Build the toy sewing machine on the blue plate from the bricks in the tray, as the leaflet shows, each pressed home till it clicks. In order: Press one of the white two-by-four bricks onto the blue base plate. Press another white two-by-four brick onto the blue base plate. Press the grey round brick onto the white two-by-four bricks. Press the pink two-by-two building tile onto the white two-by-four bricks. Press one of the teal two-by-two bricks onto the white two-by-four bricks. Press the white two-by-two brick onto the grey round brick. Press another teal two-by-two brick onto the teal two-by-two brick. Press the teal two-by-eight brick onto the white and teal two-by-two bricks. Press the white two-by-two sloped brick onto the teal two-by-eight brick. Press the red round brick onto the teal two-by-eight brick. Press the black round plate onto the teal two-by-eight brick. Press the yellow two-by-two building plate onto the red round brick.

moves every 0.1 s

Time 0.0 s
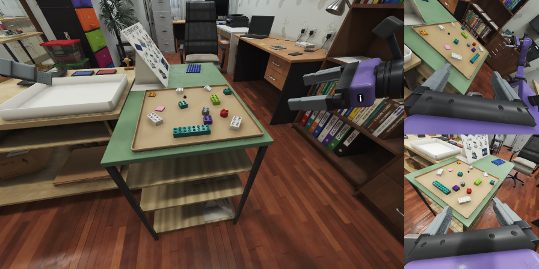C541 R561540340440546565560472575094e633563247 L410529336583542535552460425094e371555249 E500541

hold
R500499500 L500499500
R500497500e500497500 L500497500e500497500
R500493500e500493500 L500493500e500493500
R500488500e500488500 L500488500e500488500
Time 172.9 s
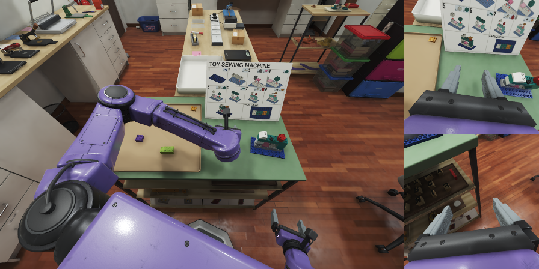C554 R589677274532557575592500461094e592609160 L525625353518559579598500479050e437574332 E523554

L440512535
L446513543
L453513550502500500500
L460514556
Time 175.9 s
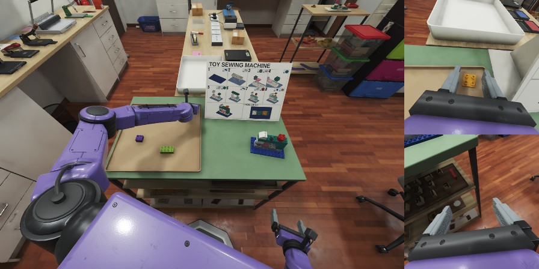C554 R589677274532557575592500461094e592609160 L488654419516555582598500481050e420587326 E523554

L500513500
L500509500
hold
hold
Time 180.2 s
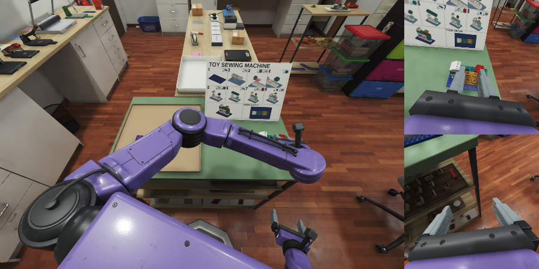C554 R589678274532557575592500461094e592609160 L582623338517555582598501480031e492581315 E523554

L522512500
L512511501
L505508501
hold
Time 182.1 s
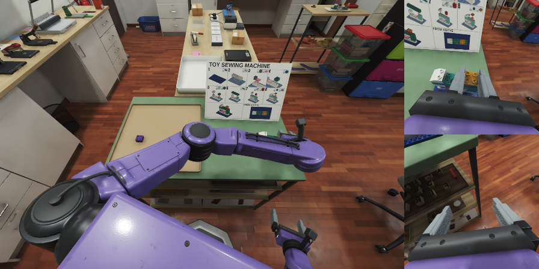C554 R589678274532557575592500461094e592609160 L590630349518555582598500479031e497586309 E523554

L501503505500499500500
L500503502
L500503500
L500504500
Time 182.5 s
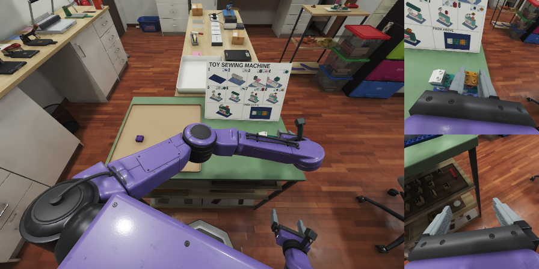C554 R589678274532557575592500461094e592609160 L590631350517555582598500480031e498587308 E523554

L500505500
L500507500
L500509499
L500512499500500500500
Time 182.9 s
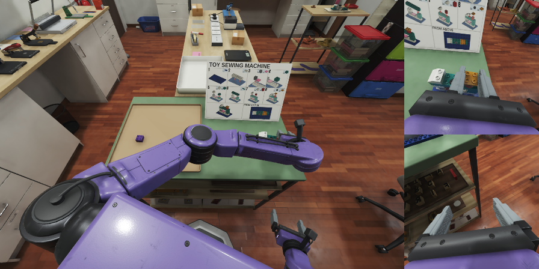C554 R589678275532557576592500461094e592609160 L590632351517554582598500479031e498588308 E523554

L500514500
hold
L500512500
hold
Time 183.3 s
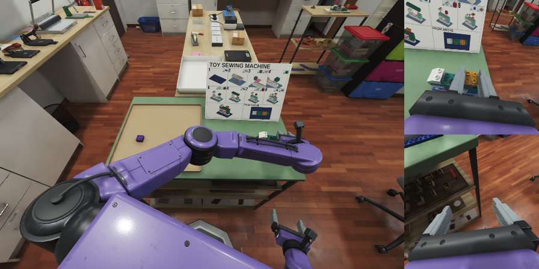C554 R590678275532557576592500461094e592610161 L591632351518552583598500479031e499588308 E523554

hold
L500506500
L500502500
L500501500
L500501500497500500513
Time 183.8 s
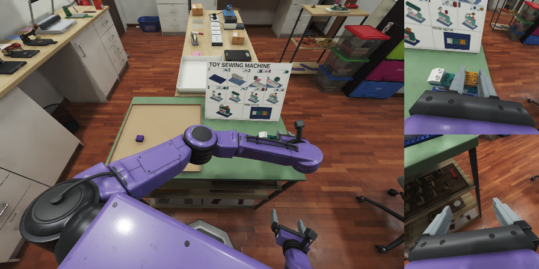C554 R589678274532557575592500461094e592609160 L590632350517553583598500480031e498588308 E523554

L500501500498500500500
L500500500
hold
L499498500
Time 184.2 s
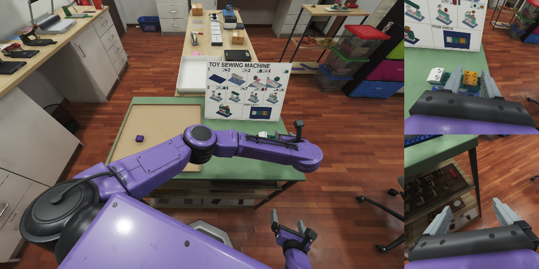C554 R589677274532557575592500461094e592609160 L590632350517555582598500480044e498588308 E523554

L499491500
L499483499
L499472495
L498464490500500500540
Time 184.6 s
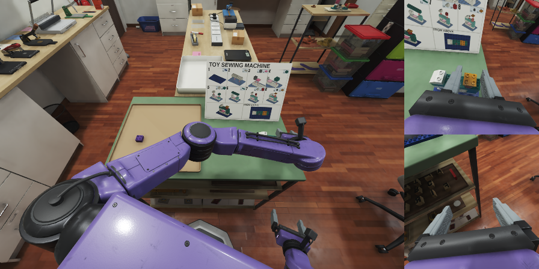C554 R589678274532557575592500461094e592609160 L590628350517555582598500479044e497585309 E523554

L495461479500500500540
L493461469500500500540e497477508
L491464460500500500515e498477506
L490466456
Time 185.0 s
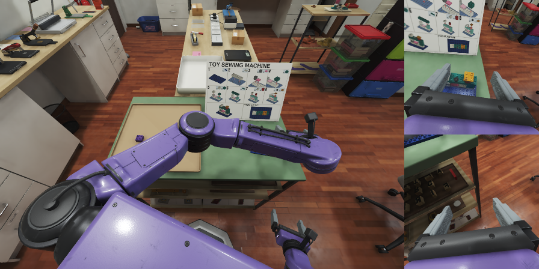C554 R589677274532557575592500461094e592609160 L588615341518555582598499479094e496578312 E523554

L490468455
L490469455
L490472458
L491475462
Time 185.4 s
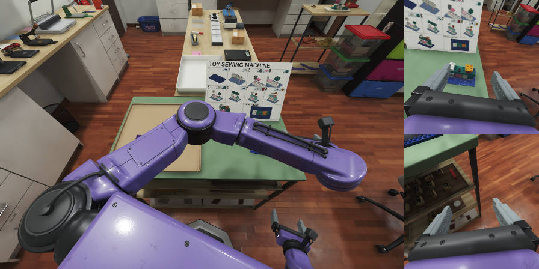C554 R589677274532557575592500461094e592609160 L585605327518554582598499479094e497569312 E523554

L493481470
L495486478
L497492487
hold
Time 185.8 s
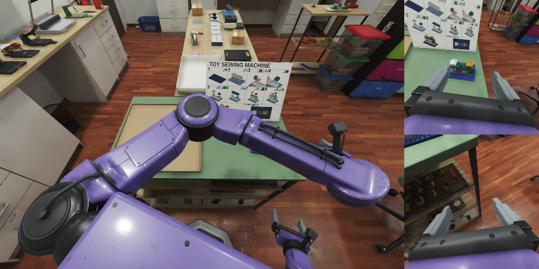C554 R589677274532557575592500461094e592609160 L583600319518555582598500479094e498563310 E523554

hold
hold
hold
hold
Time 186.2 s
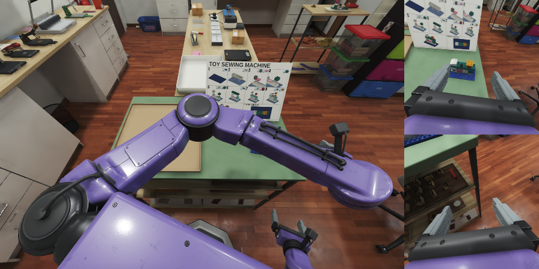C554 R589677274532557575592500461094e592609160 L583599318518555582598500479094e498563310 E523554

hold
hold
hold
hold
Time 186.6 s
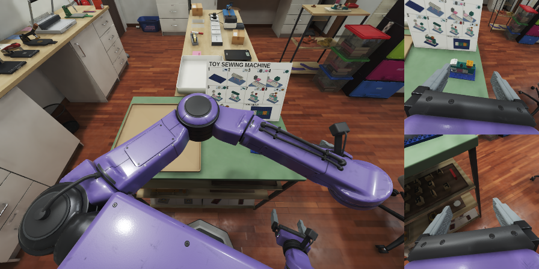C554 R589677274532557575592500461094e592609160 L583599318518555582598500479094e498563310 E523554

hold
hold
hold
hold
hold
hold
hold
hold
hold
L500499500
done
